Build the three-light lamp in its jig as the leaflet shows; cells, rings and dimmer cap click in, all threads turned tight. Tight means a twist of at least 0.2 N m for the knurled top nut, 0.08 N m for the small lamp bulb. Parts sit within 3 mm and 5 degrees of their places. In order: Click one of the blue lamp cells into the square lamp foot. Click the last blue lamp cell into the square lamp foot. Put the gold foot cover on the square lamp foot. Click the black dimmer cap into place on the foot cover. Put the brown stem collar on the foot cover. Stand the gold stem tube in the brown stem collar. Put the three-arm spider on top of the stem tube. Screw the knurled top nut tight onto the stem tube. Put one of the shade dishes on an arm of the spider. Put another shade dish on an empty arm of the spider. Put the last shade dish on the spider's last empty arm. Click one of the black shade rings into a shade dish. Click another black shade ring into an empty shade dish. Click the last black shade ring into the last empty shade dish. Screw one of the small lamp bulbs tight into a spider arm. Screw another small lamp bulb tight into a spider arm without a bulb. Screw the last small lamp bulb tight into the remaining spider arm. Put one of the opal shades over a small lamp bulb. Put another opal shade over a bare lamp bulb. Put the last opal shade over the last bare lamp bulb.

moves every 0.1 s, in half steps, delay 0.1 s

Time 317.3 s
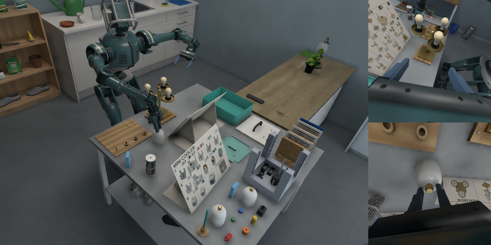C539 R483773558524597491535500594032e401697579 L512723684459558429414500550099e498702787

hold
hold
hold
R500492500
R500478500
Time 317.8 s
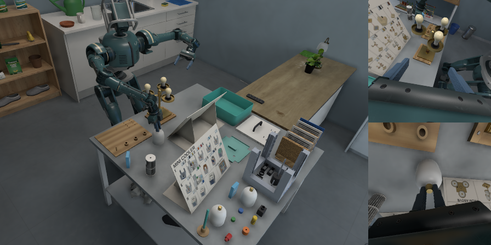C539 R483773558524597491535500594018e401697579 L512723684459558429414500550099e498702787

R502458502
R503440508
R506424519
R507410529e495448505
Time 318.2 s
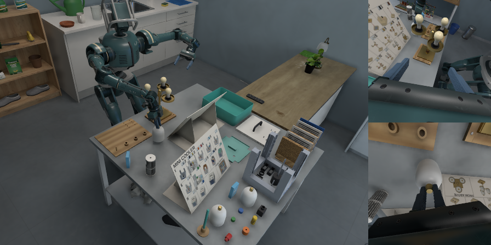C539 R483764558524597491535500594018e400693578 L512723684459558429414500550099e498702787

R506402535e497442510
R508400537e499446512
R508402537e500450514
R510400537
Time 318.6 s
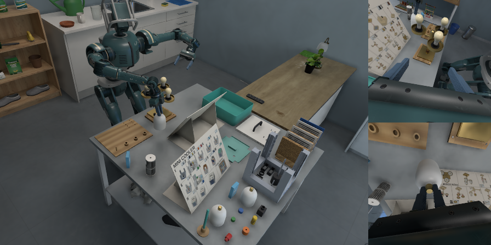C539 R485743566524597491535500594018e398681580 L512723684459558429414500550099e498702787

R508402537500502500500
R508402537
R510400537e511454527
R510402537e514454532
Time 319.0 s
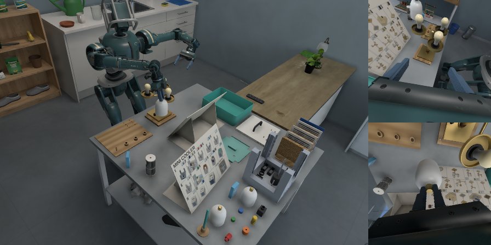C539 R487721574524597491536500593018e399671584 L512723684459558429414500550099e498702787

R509404541e516456534
R510410552e520460537
R514426568e522464539
R518454585e524470537
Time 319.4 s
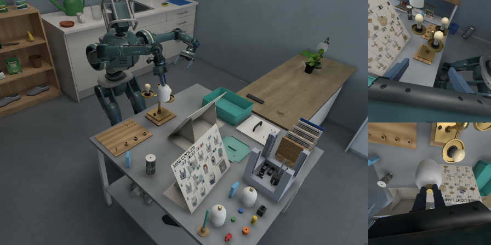C539 R489700584524597491536500593018e402661592 L511723684459558429414500550099e498702787

R519482595e524476533
R519508597500500502500
R516538583
R512574554500500500500
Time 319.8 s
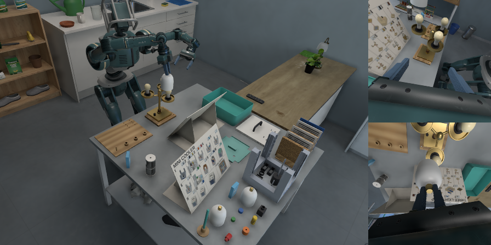C539 R493695604524597491536500593018e407656599 L511723684459558429414500550099e498702787

R503584525e506520487
R499568508e499516488
R498546502
R500526500
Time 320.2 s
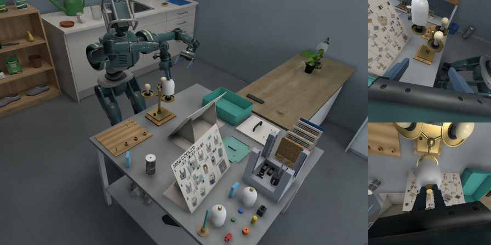C539 R495711612524597491536500593018e410660598 L512723684459558430414500550099e498702787

R500512498
hold
R500500500
hold
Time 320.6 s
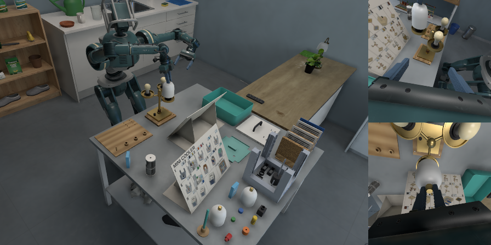C539 R495715612524597491536500593018e410661597 L512723684459558429414500550099e498702787

hold
R500500500
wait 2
R500508498
R502516496502500502500
R502516496
R500512498
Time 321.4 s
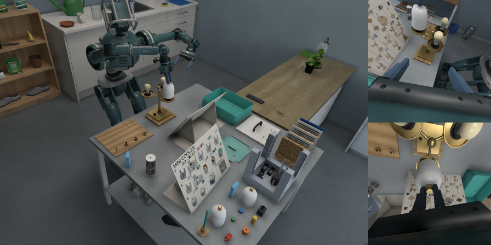C539 R495717611523597491536500593018e410662597 L511723684459558429414500550099e498702787

R500510500
R500512500
R500512500
R500510500
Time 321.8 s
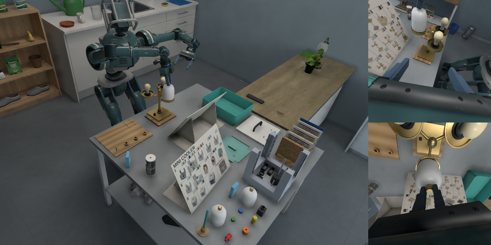C539 R495719611523597492536500593018e411664596 L511723684459558429414500550099e498702787

hold
R500502500
hold
hold
R500504500
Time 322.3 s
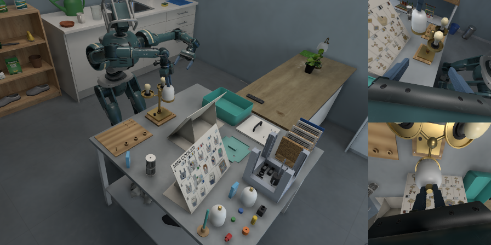C539 R495721611523597492536500593018e411664596 L512723684459558429414500550099e498702787

R500508502
R500508502
R500506500
hold
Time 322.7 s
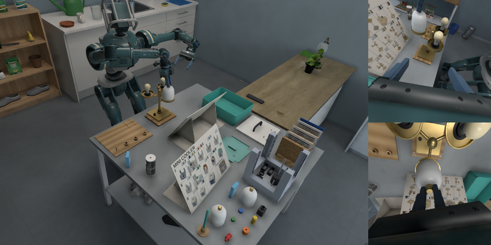C539 R495722611523597491536500593018e411665596 L512723684459558429414500550099e498702787

hold
R500502500500500500510 L498500496
R500500500500500500509 L499500492
R500496500 L497500488
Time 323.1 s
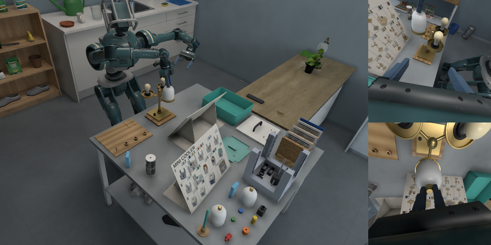C539 R495722611523597491536500593018e411665595 L511723683459558429414500551099e499702787

R500490500 L499500490
R498476500 L499500492
R493464495e489480505
R468466484 L500500498
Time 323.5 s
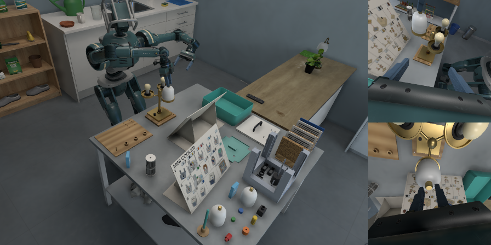C539 R495719611523597492536499593027e411664596 L511723681459558429414500550099e500703786

R443476473
R443486473
R456494481
R471498489
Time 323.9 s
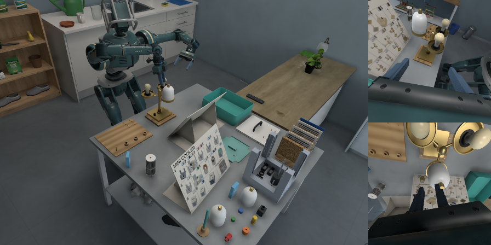C539 R484714606523597492536499593027e401661591 L511723681459558429414500550099e500703785

R483498492 L500500500
R491500495
hold
hold
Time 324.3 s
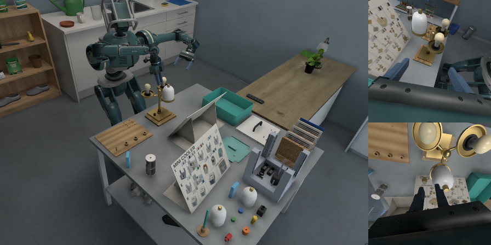C539 R480714605523597492536499593027e396660589 L511723681459558429414500550099e500703785

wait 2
B500498500
B500495500
B500492500
B499489500
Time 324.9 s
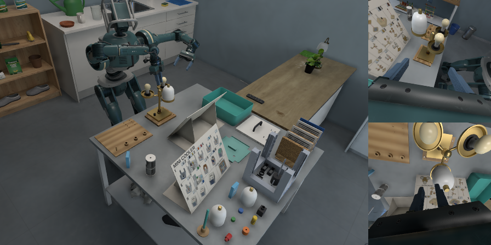C539 R480714604523597491536500593027e396660588 L511723680459558429414500550099e499703785

B499486500
B499484499
B499482499
B499480500
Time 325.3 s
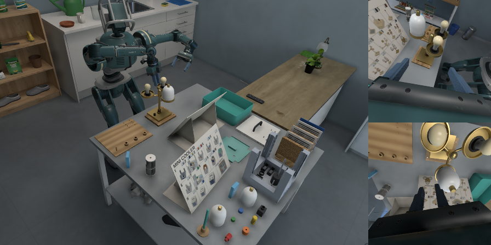C539 R476714600523597491536500593027e392660584 L506723676459558429414500551099e495703780

B499477500
B499475499
B499473499
B498472500
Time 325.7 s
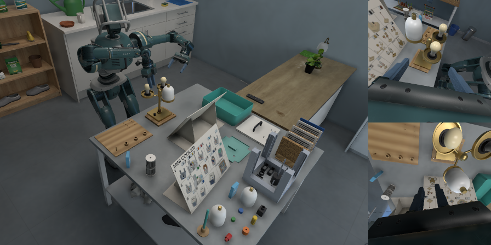C539 R469714592523597491536500593027e384660576 L499723669459558430414500551099e489703773

B498470500
B498468499
B498466499
B498465499
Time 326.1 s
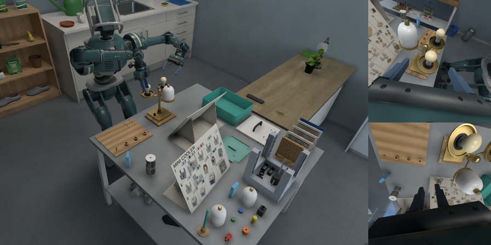C539 R459714583523597491536500593027e375660567 L490723659459558430414500551099e479703763

B499464499
B499463499
B498462500
B498461500
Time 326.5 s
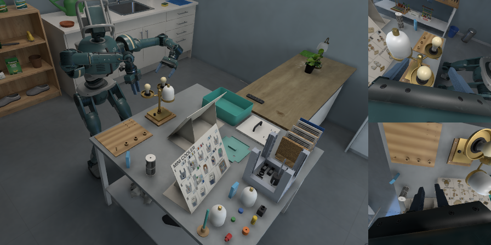C539 R448714571523597491537500593027e364660555 L479723647458558430414500551099e469703751

B498462499
B498461499
B498461499
B498461499
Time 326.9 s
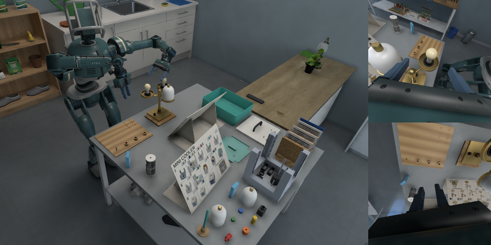C539 R436714558523597491537500593027e351660543 L467723634458558430414500551099e457703739

B498461499
B498462499
B498463499
B498464500
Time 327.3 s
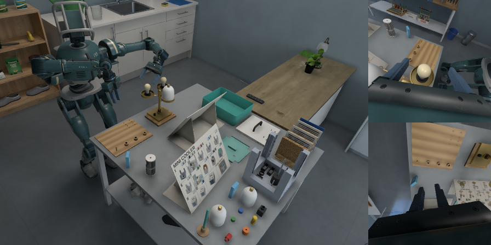C539 R423714545523597491537500593027e339660530 L455723621458558430414500551099e445703726

B498465500
B498466499
B498467499
B498469499
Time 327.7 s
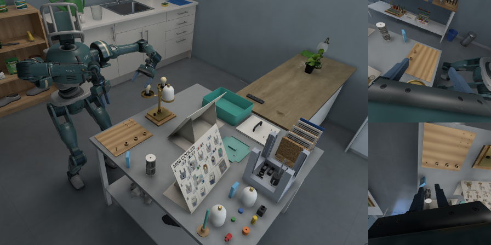C539 R412714534523597491537500593027e328660519 L444723610458558430414500552099e434703714

B499470500
B499472500
B499474499
B498476499
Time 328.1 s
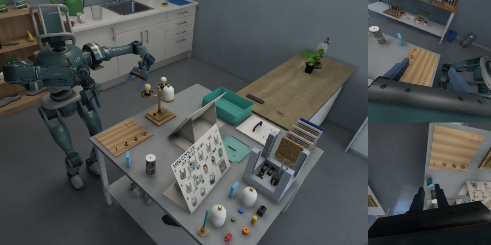C539 R403714524523597491537499593027e318660509 L434723600458558430414500552099e425703705

B499479500
B499481500
B499484500
B499486500
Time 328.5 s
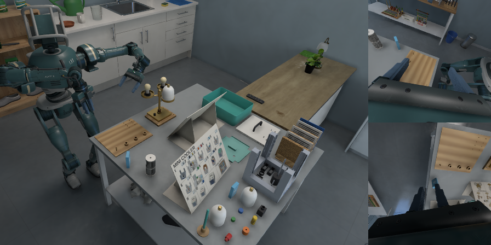C539 R396714517523597491538500593027e311660503 L427723593458558430415500552099e418703698

B499488499
B500491499
B500494500
B500496500
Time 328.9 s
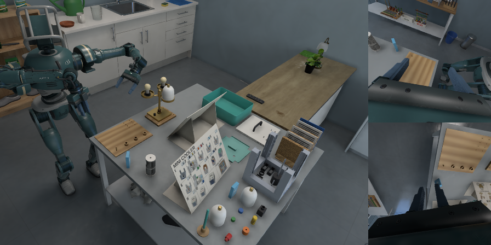C539 R391714513523597491538499593027e307660499 L423723589458558430415500552099e414703694

B500498501
B500498503
B500496507
B500493511
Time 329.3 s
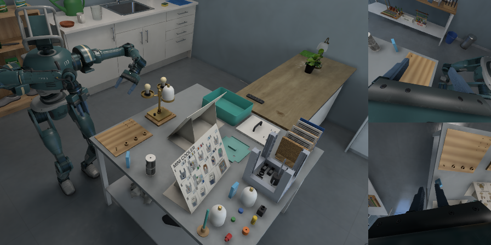C539 R391714513523597491537500593027e307660498 L423723589458558430414500552099e413703693

B500491516
B500488520
B500486524
B500483528
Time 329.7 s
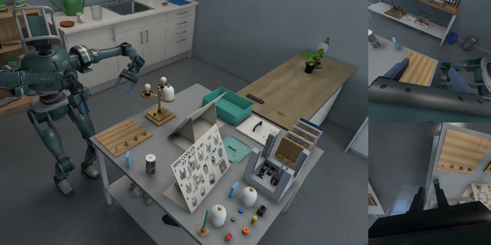C539 R393714514523597492533500594027e309660495 L421723591461558428412500548099e407703695

B501481532
B501479535
B501477539
B501474543
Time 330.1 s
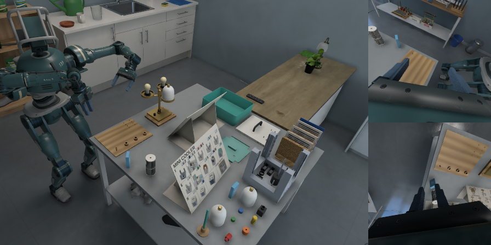C539 R397714516524597495524500597027e315660489 L417723596468558425408500539099e393703698

B501472546
B501471548
B501470552
B502468554
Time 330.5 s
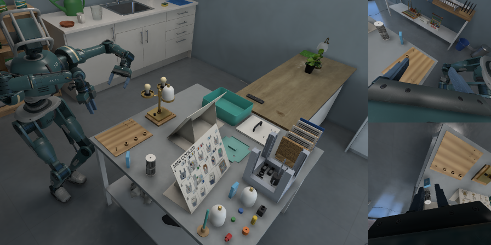C539 R401714520524597497512500599027e325660482 L411723601478558421404500527099e372703699

B502467556
B502465559
B502464560
B502463563
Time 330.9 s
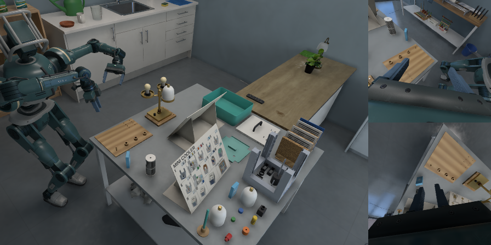C539 R406714526524597502492500600027e337660476 L401723608493558419400500508099e346703698

B502462564
B502462565
B503462565
B503461566
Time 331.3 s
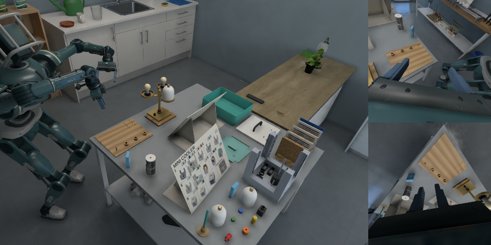C539 R411714534523597507473500596027e353660471 L390723613510558419401500489099e318703690

B502461566
B502461566
B502461565
B502461565
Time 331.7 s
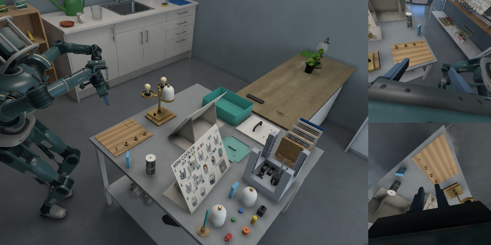C539 R414714543522597512454500589027e370660469 L377723616526558423405500469099e291703677

B502462564
B503463563
B503464562
B502465560
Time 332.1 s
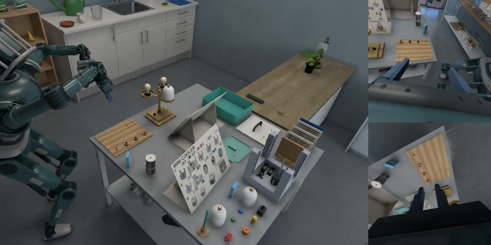C539 R415714552519597516437500578027e387660471 L364723616541558429413500450099e268703659

B501466557
B501467555
B502469553
B502470550
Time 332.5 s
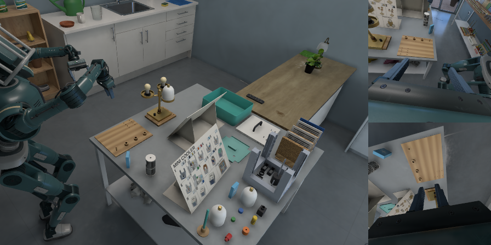C539 R414714560516597519424500565027e401660475 L353723614553558438424500435099e251703639

B501472547
B501474544
B501476541
B501478537
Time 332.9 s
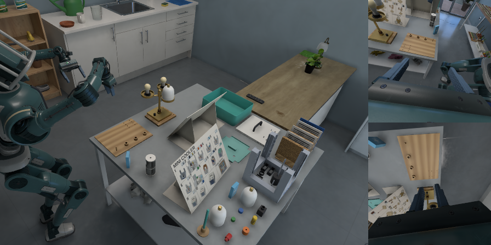C539 R413714566513597521415500553027e413660481 L344723611562558446434500425099e239703620

B500480533
B500483530
B500485526
B501487521
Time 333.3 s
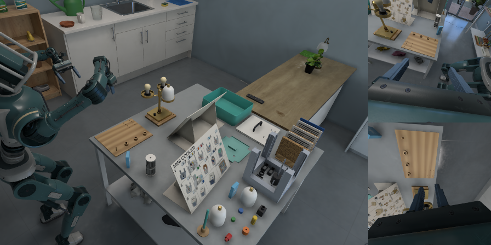C539 R411714570511597522411500545027e420660486 L338723608566558452441500419099e233703606

B500490517
B500492513
B500495509
B500497505
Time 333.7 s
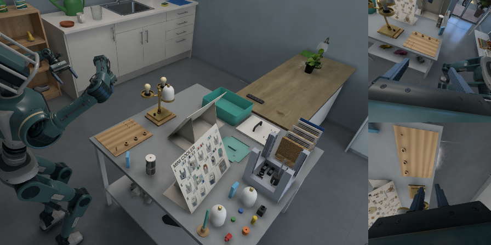C539 R410714573509597523408500539027e424660488 L335723606569558457447500415099e230703598

hold
hold
hold
hold
hold
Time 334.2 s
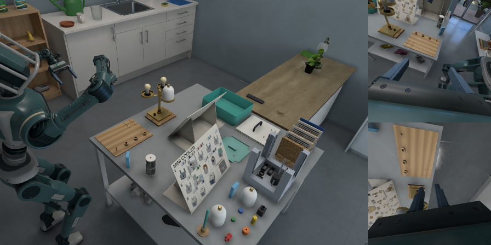C539 R410714573509597523407500538027e424660489 L334723605570558457448500415099e230703597

B500498500
B500496500
B501495500
B501493500
B501491500
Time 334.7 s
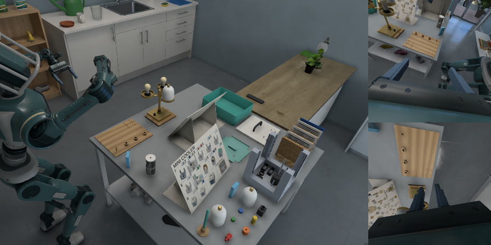C539 R411714572509597523408500538027e425660488 L335723605570558457448500415099e231703596

B500489500
B501488499
B501486499
B501484500
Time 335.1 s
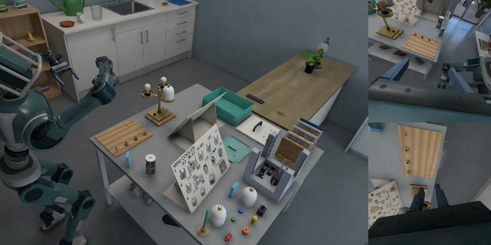C539 R415714569509597523408500538027e429660485 L339723602570558457448500415099e235703593

B501482500
B502481500
B502480499
B502478499
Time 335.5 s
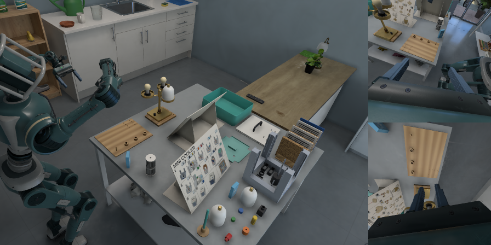C539 R421714565509597523408500538027e435660480 L345723597570558457448500415099e241703588

B502476499
B502475500
B502474500
B502472499
